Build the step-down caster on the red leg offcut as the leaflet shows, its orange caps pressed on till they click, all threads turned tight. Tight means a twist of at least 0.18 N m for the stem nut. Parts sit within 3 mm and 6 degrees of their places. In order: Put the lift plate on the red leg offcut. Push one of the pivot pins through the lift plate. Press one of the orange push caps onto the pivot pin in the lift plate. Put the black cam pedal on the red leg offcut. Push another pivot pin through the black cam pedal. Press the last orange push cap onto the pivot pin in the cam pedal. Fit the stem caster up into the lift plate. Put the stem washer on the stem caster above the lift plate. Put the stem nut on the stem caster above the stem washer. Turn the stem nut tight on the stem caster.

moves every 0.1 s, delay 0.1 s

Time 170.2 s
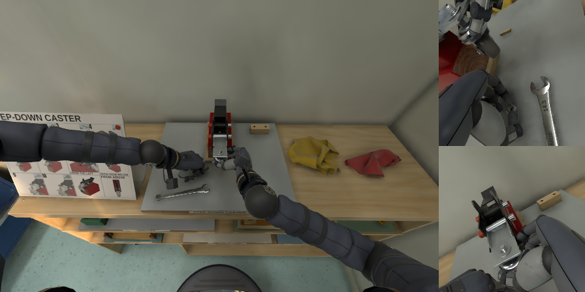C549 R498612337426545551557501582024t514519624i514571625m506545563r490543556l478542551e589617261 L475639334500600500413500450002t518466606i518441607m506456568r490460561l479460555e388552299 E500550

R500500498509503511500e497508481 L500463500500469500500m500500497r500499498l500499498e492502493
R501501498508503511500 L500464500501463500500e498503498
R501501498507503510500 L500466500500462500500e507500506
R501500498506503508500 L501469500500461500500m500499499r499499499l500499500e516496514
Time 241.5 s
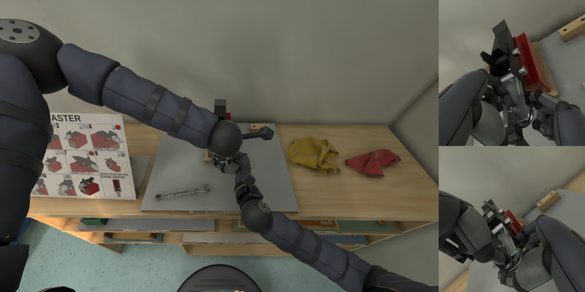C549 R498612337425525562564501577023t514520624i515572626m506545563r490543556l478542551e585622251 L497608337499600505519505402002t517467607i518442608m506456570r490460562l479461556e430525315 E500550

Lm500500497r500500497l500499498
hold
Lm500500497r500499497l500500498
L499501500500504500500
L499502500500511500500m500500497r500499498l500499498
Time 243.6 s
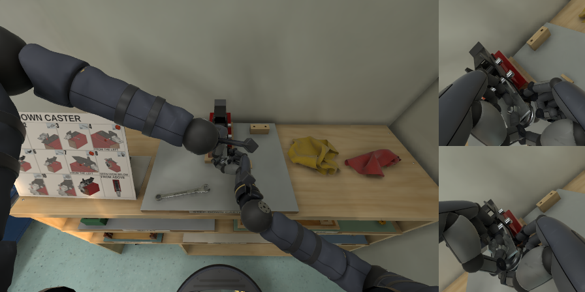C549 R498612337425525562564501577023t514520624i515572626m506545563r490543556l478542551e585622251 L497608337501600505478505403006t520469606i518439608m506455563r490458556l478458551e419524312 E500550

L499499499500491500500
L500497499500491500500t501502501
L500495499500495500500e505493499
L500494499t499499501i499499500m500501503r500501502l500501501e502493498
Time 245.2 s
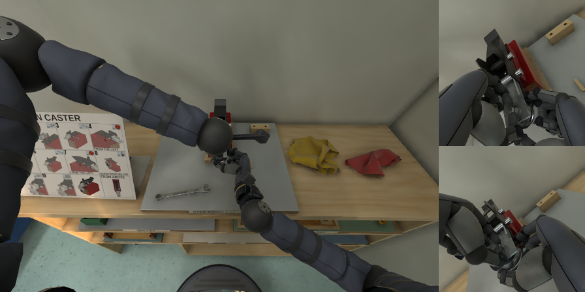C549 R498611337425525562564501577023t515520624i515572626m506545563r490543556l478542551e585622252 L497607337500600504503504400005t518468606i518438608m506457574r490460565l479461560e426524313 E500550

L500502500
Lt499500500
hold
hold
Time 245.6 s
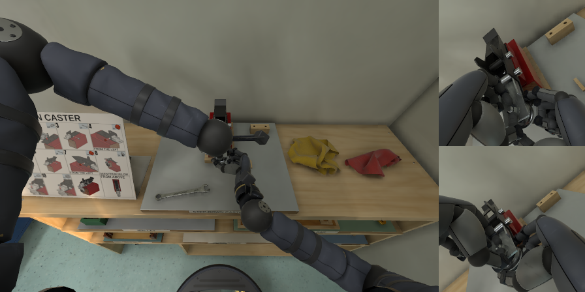C549 R498611337425525562564501577023t515520624i515572626m506545563r490543556l478542551e585622252 L497608337500600504503504400005t518468606i518438608m506457574r490460565l479461560e426524314 E500550

Li501505500
hold
Li500505500
Lt500496498i500503498
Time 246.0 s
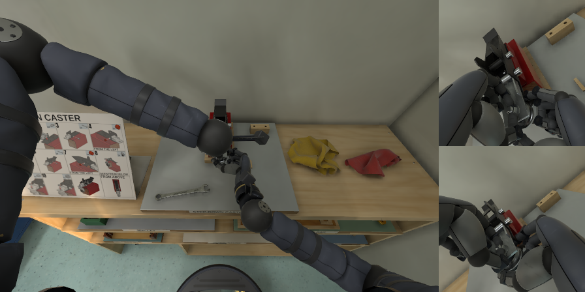C549 R498611337425525562564501577023t515520624i515572626m506545563r490543556l478542551e585622252 L497608337500600504503504400003t517468606i518442608m506457574r490460565l479461560e426524314 E500550

L500500499t502488495i502509494m500500498r500499498l500499498
Lt502481490i503515489m500500497r500500497l501500497
Lt503479488i504518488m500500497r500500497l501500497
Li503519487m500500497r500500497l501500497
Lm500500497r500500497
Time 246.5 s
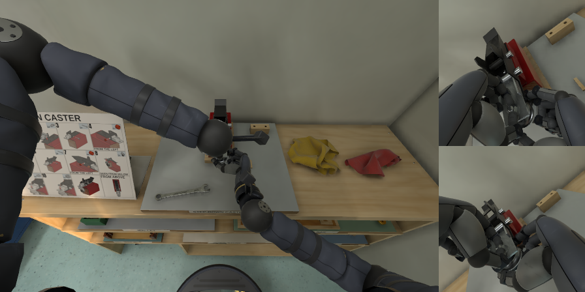C549 R498611337425525562564501577023t515520624i515572626m506545563r490543556l478542551e585622252 L497608337500600504503504400002t518467606i519442608m507457571r490460563l479461557e426524314 E500550

Rt502517497i503481495 Lm500500497r500500497l500500498
Lt502479487m500500497r500499497l500500498
L500501500500505500500
L500502500500514500500m500500497r500499498l500499498e489498497
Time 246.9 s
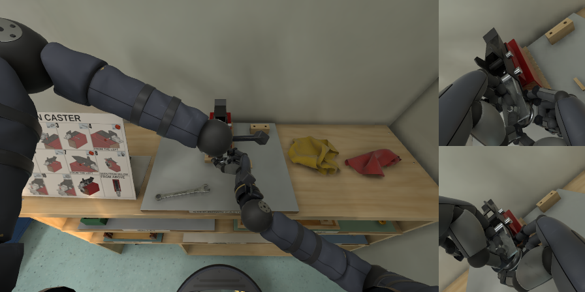C549 R498611337425525562564501577023t515520624i515572626m506545563r490543556l478542551e585622252 L497608337500600504503504400002t518467607i519442608m507457567r490460559l479461554e426524314 E500550

L500502500500520500500
L500502501500522500500
L501502501500518500500m500499498r499499499l500499499
L501502500500510500500
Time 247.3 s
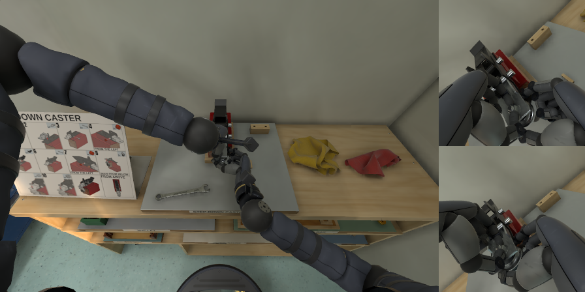C549 R498612337425525562564501577023t514520624i515572626m506545563r490543556l478542551e585622252 L497608337501600504479504402002t520467607i519442608m507457564r490459557l479460552e419524312 E500550

hold
Li504520486m500499500r500498499l500499499
hold
Lt499489494i502511494r500499500
Lt501500500i500501500m500501500r500501500l500501501
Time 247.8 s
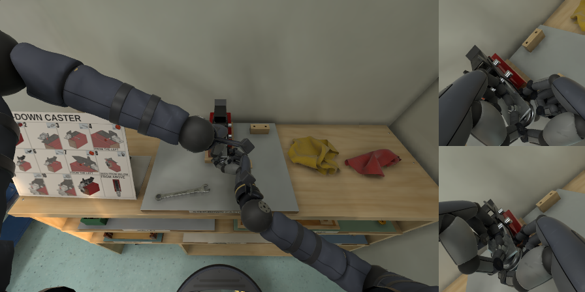C549 R498612337426525562564501577023t514520624i515572625m506545563r490543556l478542551e585622252 L497608337501600504471504404003t521467607i518442608m507455563r490457556l478458551e417524311 E500550

Lt500502500i500499500
Lt500503500i500497500r500501500
Rt504517496i502481495
hold
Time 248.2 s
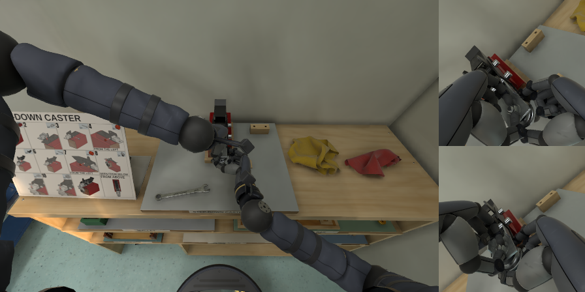C549 R498611337425525562564501577023t514520624i515572625m506545563r490543556l478542551e585622251 L497608337501600504471504405005t521469606i518440608m507456563r490458556l478459552e417524311 E500550

L500501499500497500500
L500499499500491500500e509498502
L500497499500490500500
L500494499t500502501
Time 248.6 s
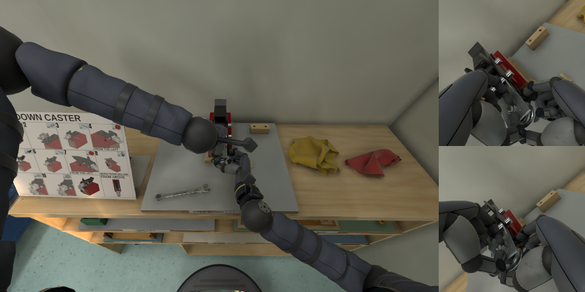C549 R498611337425525562564501577023t515520624i515572625m506545563r490543556l478542551e585622251 L497608337501600504478504402007t521470606i518439608m507456563r490458556l478459552e418523312 E500550

L500494500t499499501i500499500m500500504r500502502l501501502
Lt498498500m500500506r500501506l501502503
Lt498498500m500501507r500501506l501501505
Lt498499499i500500499m500500506
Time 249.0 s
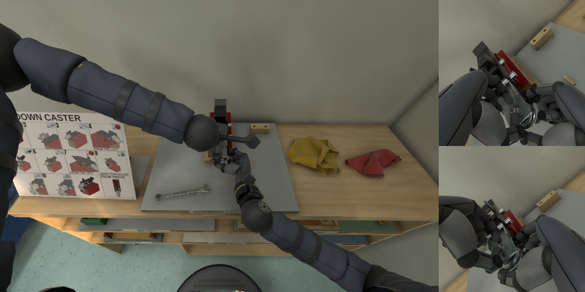C549 R498611337425525562564501577023t515520624i515572625m506545563r490543556l478542551e585622252 L497606337501600504481504402007t520469607i518438608m507456567r490460559l478460554e419522312 E500550

Lm500500505r500500502l500500503
L500500499500499500500r500500502
L500500498500489500500t499499499r500500502l500500502
L500500498501478500500t500499500r500500502l501500501e521501506
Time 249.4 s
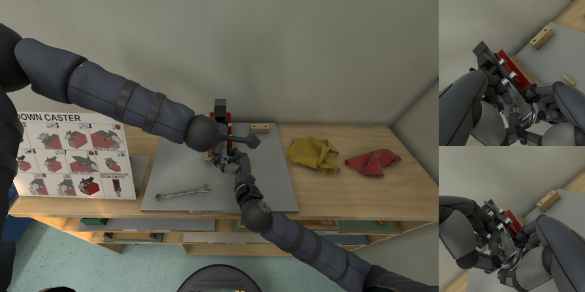C549 R498611337425525562564501577024t515520624i515572625m506545563r490543556l478542551e585622251 L497606337501600504481504402006t518469606i518438608m507457573r490460564l478461558e419522312 E500550

L500500498501482500500l501500501
L501501499r500500501
L499502500500498500500
L498503500
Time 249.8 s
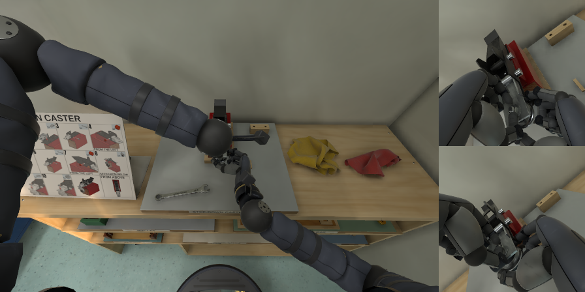C549 R498612337425525562564501577024t515520624i515572625m506545563r490543556l478542551e585622251 L497607337500600505503505400005t518468606i518438608m507457574r490460566l479461559e425523313 E500550

L500503499
L501502499
L500501500
hold
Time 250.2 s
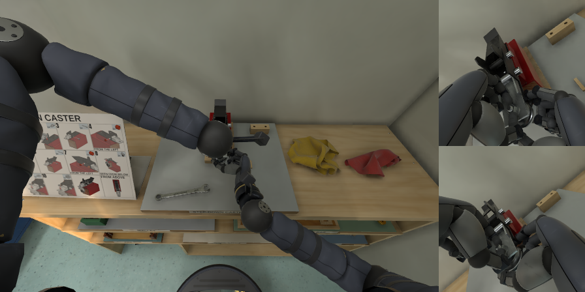C549 R498612337425525562564501577024t515520624i515572625m506545563r490543556l478542551e585622251 L497608337500600505504505400005t518468606i518438608m507457574r490460566l479461559e426524314 E500550

hold
hold
Lt499500500i500503500
Li500505500
hold
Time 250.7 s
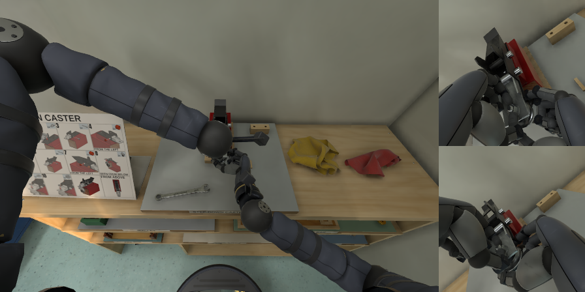C549 R498612337425525562564501577024t515520624i515572625m506545563r490543556l478542551e585622251 L497608337500600505504505400005t518468606i518438608m507457574r490460566l479461559e426524314 E500550

Li500501500
L500500499t501492497i501506497m500500499r500500499l500500499
Lt502485492i503512492m500500497r500500497l500500497
Lt503479488i504517488
Lm500500497r500500497l501500497
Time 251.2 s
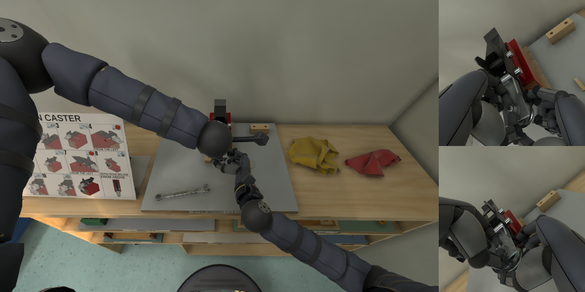C549 R498612337425525562564501577024t515520624i515572625m506545563r490543556l478542551e585622251 L497608337500600505504505400002t518467606i520441608m507456572r490460564l479461558e426524314 E500550

Li502519488m500500497r500500497
Lm500500497l501499498
Li504519487m500500497r500500497l500499498
L499500500500501500500m500500497l500500498
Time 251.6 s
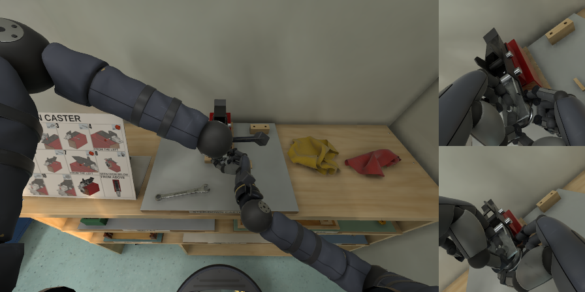C549 R498612337425525562564501577024t515520624i515571625m506545563r490543556l478542551e585622251 L497608337500600505504505400002t517466607i518441608m507456568r490460561l479460555e426524314 E500550

L499501500500509500500m500500497r500499497l500500498
L500502500500517500500e485498496
L500502500500521500500m500499498l500499499
L500502500500521500500m500499498r499499499l500499499
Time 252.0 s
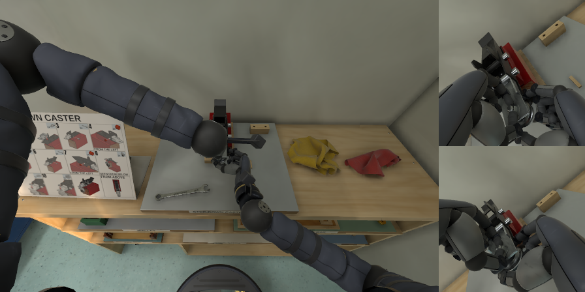C549 R498612337425525562564501577024t514520624i515572625m506545563r490543556l478542551e585622252 L497608337500600505491505401002t518466606i518441608m507456565r490459558l479460552e422524313 E500550

L501502500500515500500
hold
Lr500499499l500499499
hold
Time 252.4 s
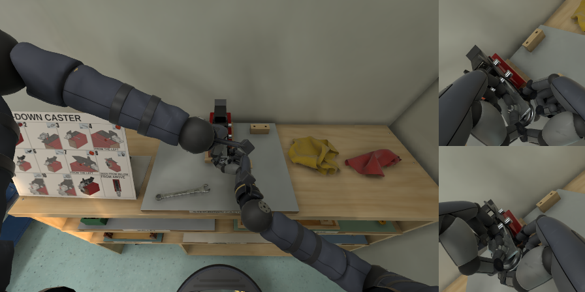C549 R498611337426525562564501577023t514520624i515572625m506545563r490543556l478542551e585622252 L497608337501600505471505404003t520466606i518441608m507455563r490458557l478459552e417523311 E500550

Lt499483491i503516490
Lt499493497i501507497
Lt500501500i499500500r500501501l500501501
Lt500502500i499498500
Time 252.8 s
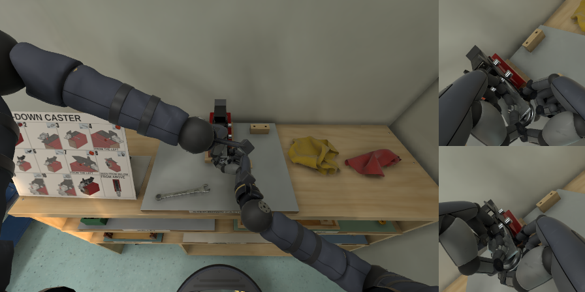C549 R498611337426525562564501577023t514520624i515572625m506545563r490543556l478542551e585622252 L497608337502600505471505404003t520467607i519441608m507455563r490458556l478458551e417523311 E500550

Lt500502500
hold
hold
L500500499500495500500t501501501i500499500
L500498499500490500500t501502501e510497502
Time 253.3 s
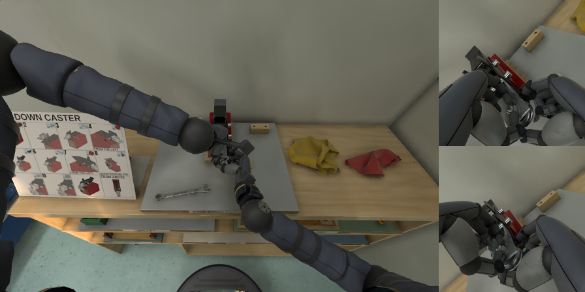C549 R498611337425525562564501577023t514520624i515572625m506545563r490543556l478542551e585622251 L497608337502600505471505405005t520468606i518439608m507455563r490459557l478459552e417524311 E500550

L500496499500491500500
L500494500i500499500m500500501
L500495500t498499500m500501505r500501504l501502502
Lm500500506l501502503
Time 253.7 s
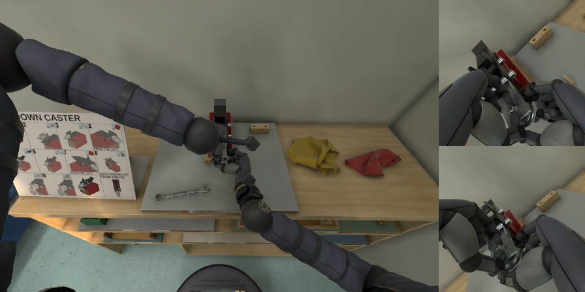C549 R498611336425525562564501577024t515520624i515571625m506545563r490543556l478542551e585622251 L497607337501600505481505402007t521470607i518438608m507455563r490459557l478459552e419522312 E500550

Lt498498500m500500506l501501505
Lt498499500m500500506r500500505
Ll501501503
L500500499500494500500m499500503l500500502
